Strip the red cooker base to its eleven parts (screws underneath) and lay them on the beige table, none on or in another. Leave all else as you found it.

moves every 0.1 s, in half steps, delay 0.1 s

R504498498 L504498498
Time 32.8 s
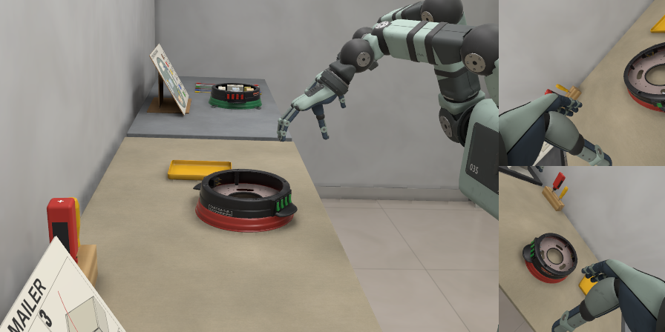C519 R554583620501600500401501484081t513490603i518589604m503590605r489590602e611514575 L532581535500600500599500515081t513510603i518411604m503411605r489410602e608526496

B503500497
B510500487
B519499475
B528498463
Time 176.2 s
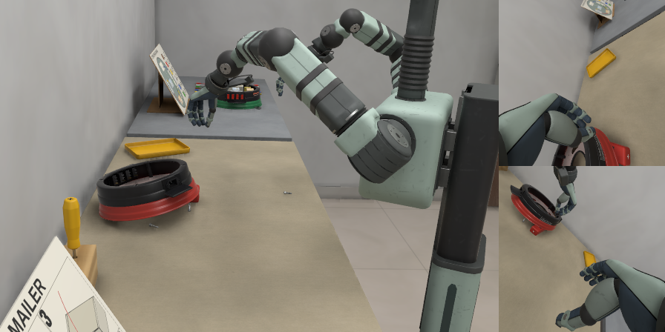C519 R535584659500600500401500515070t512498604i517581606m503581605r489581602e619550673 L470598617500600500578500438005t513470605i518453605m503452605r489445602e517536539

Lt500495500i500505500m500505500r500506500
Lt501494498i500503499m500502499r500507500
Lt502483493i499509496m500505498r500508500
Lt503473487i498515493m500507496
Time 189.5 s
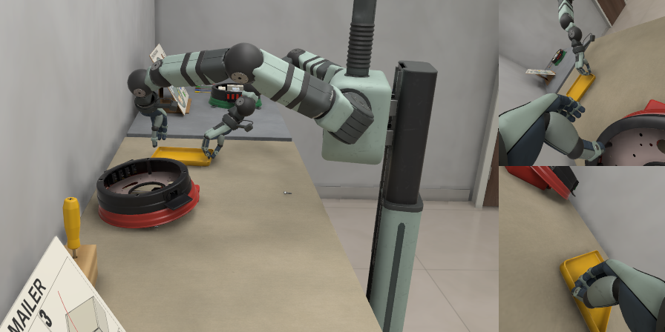C519 R474647689493600498403493475000t514539603i517550604m504547604r490546601e544571744 L439611613500600500487500401057t513495604i517426605m503426606r489426602e499547559

R545500437501514497500
R545500437501514497500
R546500438500514496500
R542500440501514497500
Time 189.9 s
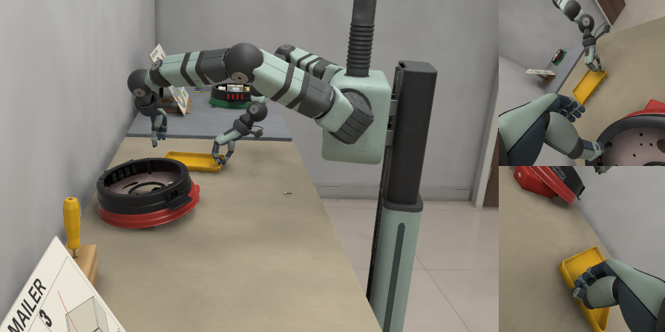C519 R484647675495600499401495485000t514538602i518550604m504547604r490546601e534567737 L439611612500600500487500401057t513495604i517426605m503426606r489426602e499547559

R541500443501512497500
R535502452501510497500e443482417
R525502468499508498500e462494438
R516504482499506498500
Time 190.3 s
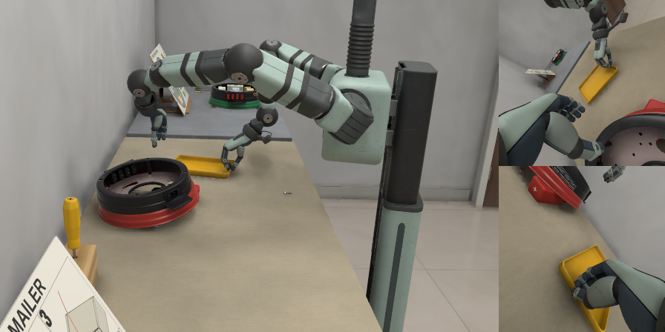C519 R491647663496600500400496493000t514538602i518550604m504547604r490546601e519561719 L439611612500600500487500401057t513495604i517426605m503426606r489426602e499547559

hold
hold
hold
hold
R502498495499494498500
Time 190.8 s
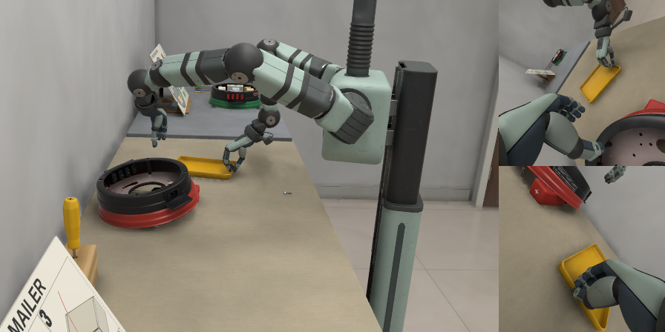C519 R492647662496600500400496495000t514538602i518550604m504547604r490546601e517560714 L439611612500600500487500401057t513495604i517426605m503426606r489426602e499547559

R500496491499486498500
R498496490500478500500
R496496491500472500500t499514494m499496499
R497498493498472501500
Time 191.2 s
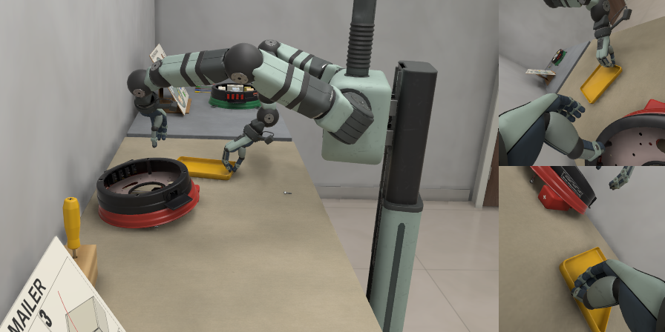C519 R492647660497600500401497485000t514538602i518550604m504547604r490546601e519561718 L439612612500600500487500401057t513495604i517426605m503426606r489426602e499547559

R499502494498478501500
R500500496500488500500
R501500497500496500500
hold
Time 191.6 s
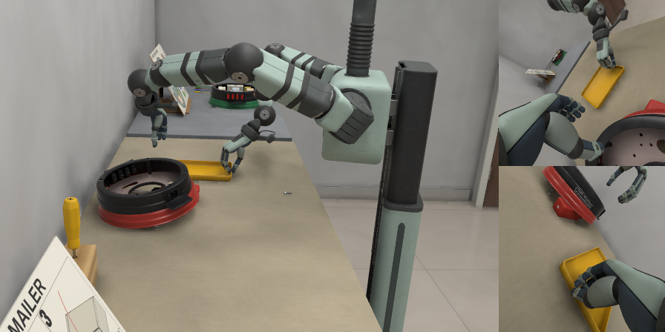C519 R491647660497600499405497470000t514538603i518550604m503546605r490546601e523565726 L440611613500600500487500401057t513495604i517426605m503426606r489426602e499547559

hold
Rt499511496i499493498m501498499 L501526497
Rt499504499i500497500m500499500 L500554496
Rt500499500i501500500m500501500 L499564494
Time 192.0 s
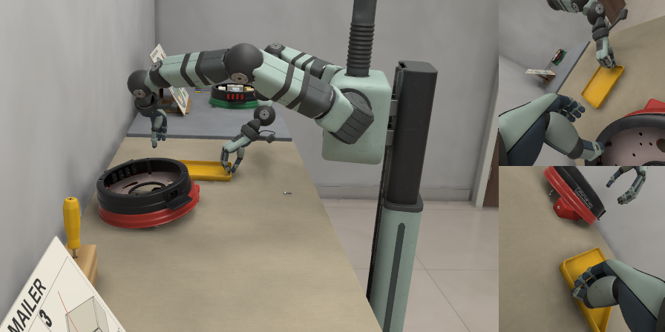C519 R491647659497600499405496470000t514538603i518550604m503547605r490546601e523565726 L439616612500600500487500401057t513495604i517426605m503426606r489426602e497549559

Ri500501500r500501500 L500560496
Rt500499499i500501499r500502500 L501548497
R504496498i500501500m500501500 L502534499
R504474498t500497500i500503500m500503500r500504500 L503518501
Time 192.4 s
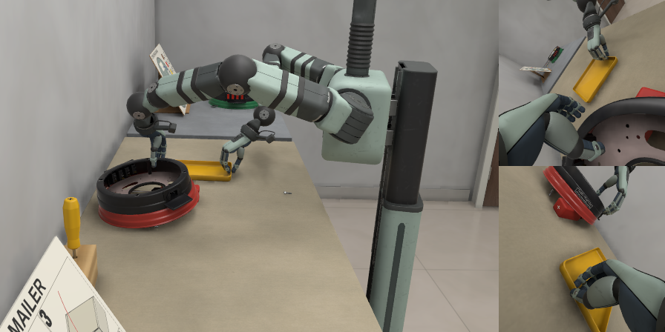C519 R491647659497600499405497470001t514536603i518551604m503548605r490546601e523565726 L439627611500600500487500401057t513495604i517426605m503426606r489426602e495554559

R503448501t499489500i500508500m500508500r500508501
R504428505t499485501i500512500m500511500r500511501e524454509
R503420512501498502500t499483501i500514501m500513500r500512501e535456519
R505422533501494502500t499484501i500514501m500512500r500512500e559468545
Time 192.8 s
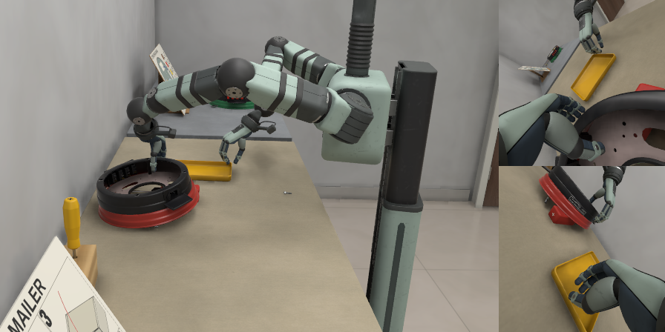C519 R491635660496600499405496469020t513525604i518561604m503556605r490556602e528555728 L439629611500600500487500401057t513495604i517426605m503426606r489426602e495555559

R506424555499492503500t499488501m500509501r500510500
R507428570497490504500 L503498501
R507430576498488505500i499500500
R508432578498488505500
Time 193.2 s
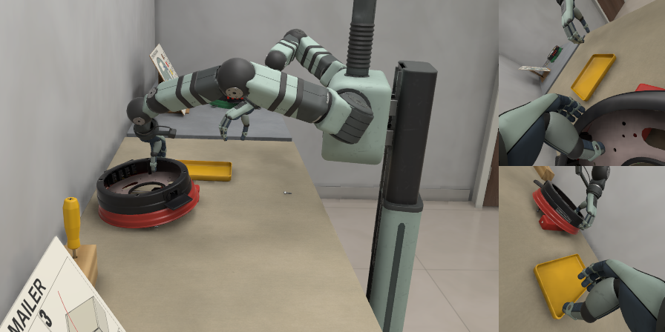C519 R491621670494600498407494464044t512512605i518572605m503566605r490567602e544554739 L439629611500600500487500401057t513495604i517426605m503426606r489426602e495555559

R506434579497488504500i500497500r500501500
R505434580497488504500i500497500
R506434579498488505500i500497500
R506434579498488505500
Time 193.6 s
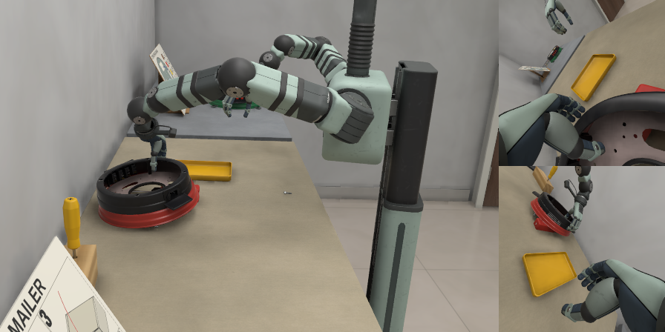C519 R493606688491599495411490456045t512511605i518570605m503567606r490568602e566561750 L439629611500600500487500401057t513495604i517426605m503426606r489426602e495555559

R506434579500488504500
R506432579500488504500
R506434577499488503500
R506438573499490503500
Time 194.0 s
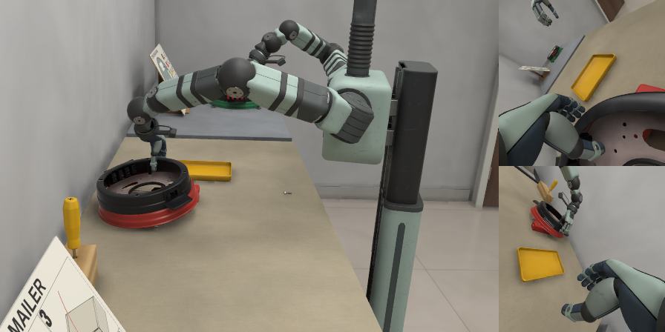C519 R494590709488599492416485447044t512511605i517568605m503567606r490568602e577565752 L439629611500600500487500401057t513495604i517426605m503426606r489426602e495555559

R506446564500490504500
R505460544
R503474525501496502500
R502486510
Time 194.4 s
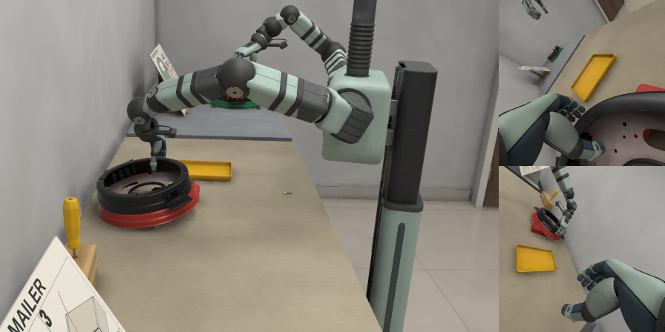C519 R495581720486598490420483443044t512511605i517568605m503567606r490568602e577564752 L439629612500600500487500401057t513495604i517426605m503426606r489426602e495555559

hold
hold
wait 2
Lt500497500i500503500m500502499r500502500
Lt500494500i500506500m500505499r500505500
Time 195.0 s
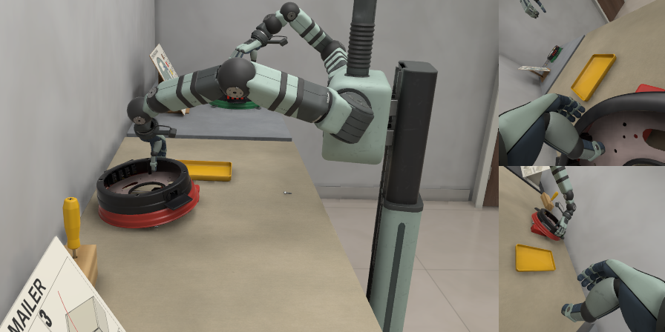C519 R495579722486598490421483442044t512511605i517568605m503567606r490568602e577563752 L439629612500600500487500401057t513495604i517426605m503426606r489426602e495555559

Lt500494500i500506500m500505500r500505500
Lt500494500i500506500m500505500r500505500
Lt500495500i500505500m500505500r500505500
Lt500496500i500505500m500505500r500505500
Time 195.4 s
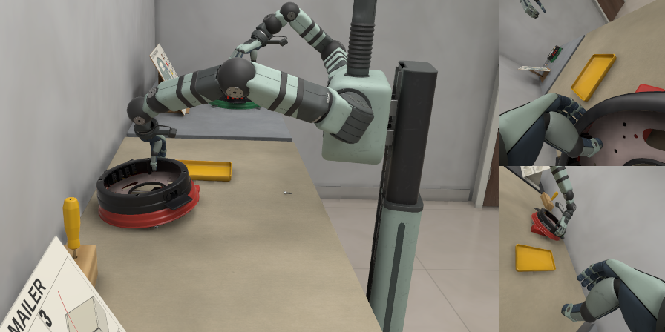C519 R495579722486598490421483442044t512511605i517568605m503567606r490568602e576563752 L439629612500600500487500401044t513489604i517433605m503432605r489431602e495555559

Lt500496500i500505500m500505500r500505500
Lt500496500i500504500m500505500r500505500
Lt500496500i500504500m500505500r500505500
Lt500496500i500504500m500504500r500505500
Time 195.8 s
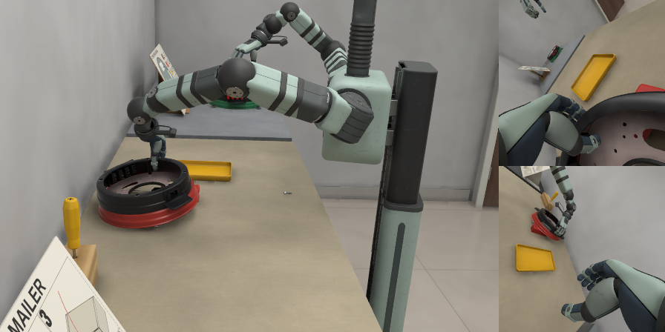C519 R495579722486598490421483442044t512511605i517568605m503567606r490568602e576563752 L439629612500600500487500401034t513484604i517439605m503438605r489437602e495555559

Lt500496500i500504500m500504500r500505500
Li500504500m500504500r500505500
Lt499496500i500504500m500504500r500505500
Lt499496500i500504500m500504500r500505500
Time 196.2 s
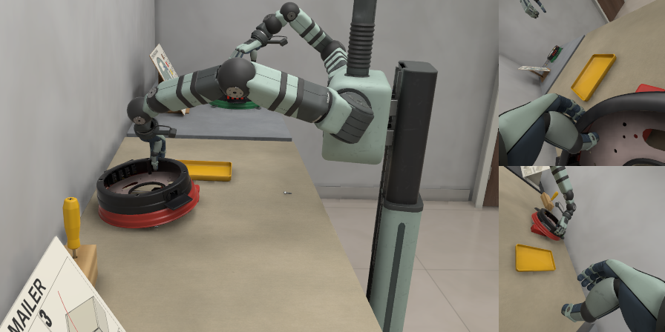C519 R495579722486598490421483442044t512511605i517568605m503567606r490568602e576563752 L439629612500600500487500401025t513480604i517443605m503443605r489443602e495555559

Lt500496500i500504500m500504500r500505500
Lt500496500i500504500m500505500r500505500
Lt500496500i500502500m500499500r500505500
Lt500496500i500499500m500499500r500505500
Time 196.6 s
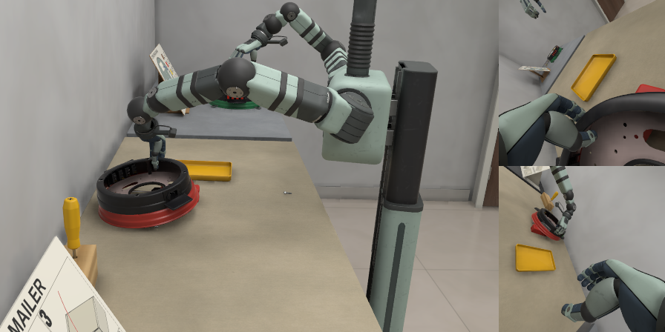C519 R495579722486598490421483442044t512511605i517568605m503567606r490568602e577563752 L439629612500600500487500401017t513476604i517447605m503447605r489449602e495555559

R501498497 Lt500496500r501500500
Lt500499500i500501500r500501500
Lt501488496i500508498m500504499r500503499
Lt503477490i500515495m500508497r500505498
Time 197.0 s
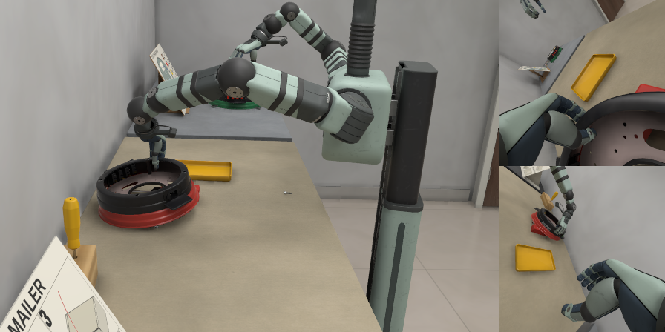C519 R495579722486598490421483442044t512511605i517568605m503567606r490568602e576563752 L439629612500600500487500401014t513472604i517447605m503446605r489449603e495555559

Lt504469484i499520492m500511496r501507497
Lt503473486r501507497
Lt502476488i499520491m501510495
Lt501482491i501520491m501510495r501507497
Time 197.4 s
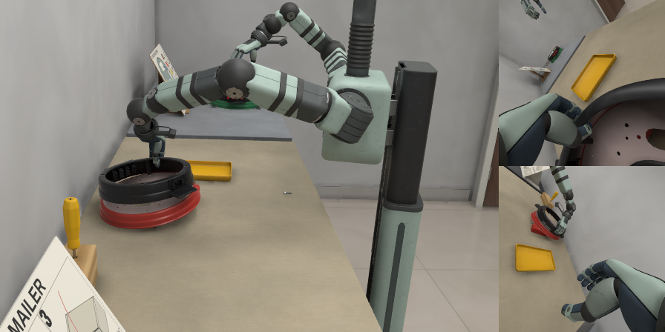C519 R495579722486598490421483442044t512511605i517568605m503567606r490568602e576563752 L439629612500600501487501401000t515461599i515449605m503449604r489452602e495556559

Lt499492497i502515493m501506497r501504499
Lt498494498i502514494m500505498
Li502514495
L504494498t499488496
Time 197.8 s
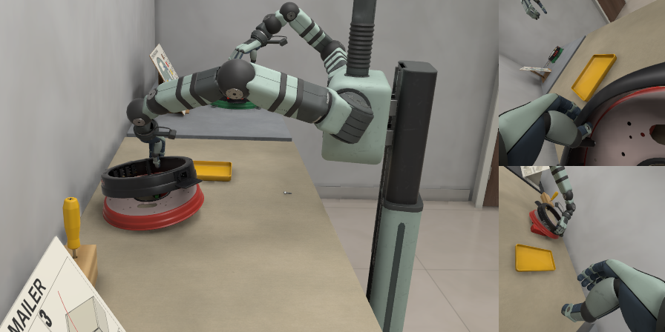C519 R495579722486598490421483442044t512511605i517568605m503567606r490568602e576563752 L439629611500600502487502401002t514465601i516451604m503451603r490454601e495556559

L504492498t500482492i501516494r500503499
Lt500479489i500517492m501506497
Lr500504498
Lt499481490
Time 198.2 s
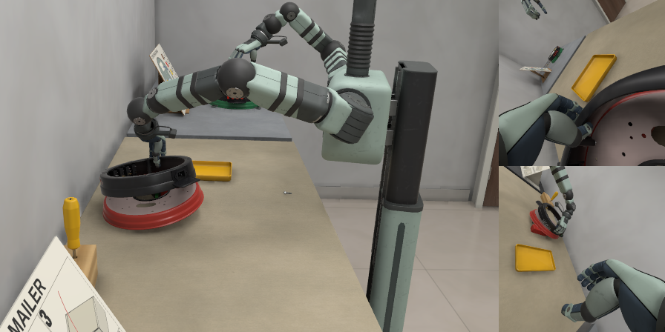C519 R495579722486598490421483442044t512511605i517568605m503567606r490568602e576563752 L439629611500600502487502401000t514463601i520451604m504451604r490453602e495555559

Lt499485493i497515493r501505498
Lt499492497i497511495m500504498
L502486495t500490496i498512495
L502476490t500491497i499511496r500505498
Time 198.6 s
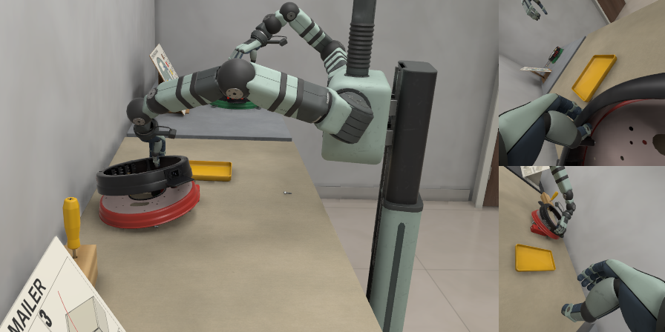C519 R495579722486598490421483442044t512511605i517568605m503567606r490568602e576563752 L439628611500600502487502401003t513466602i517451604m504451604r490453602e495555558

L502472486t500487496m500503499r500504498
L502468486496500500500t500483493i499513494m500504498
L500470487t501479490i499515493m500505498
L501476488496500500500t501475487i500517492m500506497
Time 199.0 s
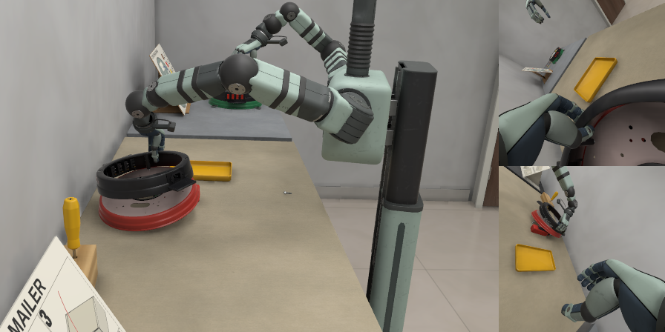C519 R495579722486598490421483442044t512511605i517568605m503567606r490568602e576563752 L439623609500600501487501401006t513468603i517451604m504450604r489453602e496553558

L501484493t501476488r501505498
L503490496t501478490
Lt500480491m500506497r501505498
L504496498495500503500t502482492i492511495m500506497r501508496
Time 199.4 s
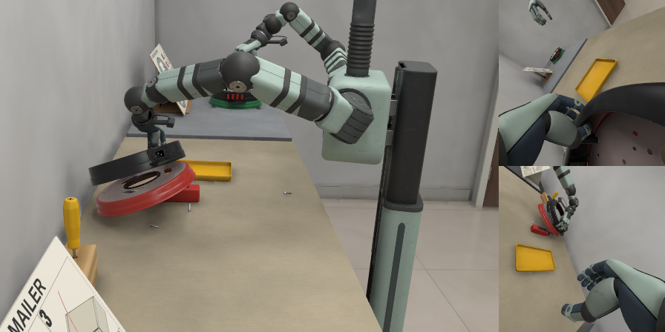C519 R495579722486598490421483442044t512511605i517568605m503567606r490568602e576563752 L439621608501600501487501401000t512464601i524455603m504451603r490452602e497551557

hold
Li494512494
hold
Li500517492r500505498
